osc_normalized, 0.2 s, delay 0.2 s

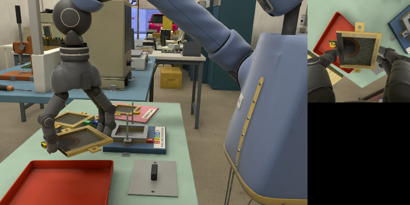R 619 245 117, -1 -1 -100, -74 -67 1, 107, tips 0 -67 177, 15 62 178, -15 63 178. Base. Camera 455 829 379, -1 -96 -29, -100 0 3

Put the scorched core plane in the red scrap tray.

[0.042, 0.122, -0.084, -0.012, 0.003, -0.314, -0.20, 0.000, -0.008, 0.002, 0.000, 0.010, 0.003, 0.000, 0.012, 0.006, 0.000, 0.000, 0.000]
